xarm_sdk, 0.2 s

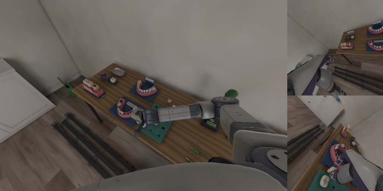R 436 -36 121, 10 -10 -99, 73 69 1, 5, tips 15 32 124, 16 60 125, 7 45 63, -10 43 56, -22 41 51. L 372 457 498, 0 0 -100, -100 0 0, 96, tips 15 12 123, 21 -106 124, 4 -106 125, -13 -107 122, -28 -104 102. Base. Head -11 50. Camera 126 -15 744, 64 -12 -76, -19 -98 0
right.set_servo_cartesian([435.6, -35.9, 120.8, 179.7, 8.2, 133.2])
right.set_gripper_position(45)
right.move_thumb(15.0, 32.5, 123.9)
right.move_index(15.6, 60.3, 125.4)
right.move_middle(6.7, 44.8, 62.8)
right.move_ring(-10.4, 42.5, 56.2)
right.move_little(-21.8, 41.2, 51.3)
left.set_servo_cartesian([371.9, 456.8, 498.1, 180.0, 0.0, -90.1])
left.set_gripper_position(850)
left.move_thumb(15.0, 12.0, 123.1)
left.move_index(21.1, -105.7, 124.2)
left.move_middle(4.0, -106.2, 125.3)
left.move_ring(-12.6, -106.9, 121.5)
left.move_little(-28.2, -104.4, 102.2)
base.move(0.0, 0.0, 0.0)
head.move(-11.1, 49.6)

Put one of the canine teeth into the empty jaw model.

right.set_servo_cartesian([488.3, 2.2, 127.8, 179.0, 8.4, 142.6])
right.set_gripper_position(0)
right.move_thumb(17.0, 47.2, 119.1)
right.move_index(18.5, 45.7, 119.9)
right.move_middle(6.6, 44.6, 63.0)
right.move_ring(-10.7, 42.8, 55.9)
right.move_little(-21.4, 41.3, 51.4)
left.set_servo_cartesian([372.0, 457.0, 497.9, 180.0, 0.0, -90.1])
base.move(-0.1, 0.0, 0.0)
head.move(-11.0, 49.6)
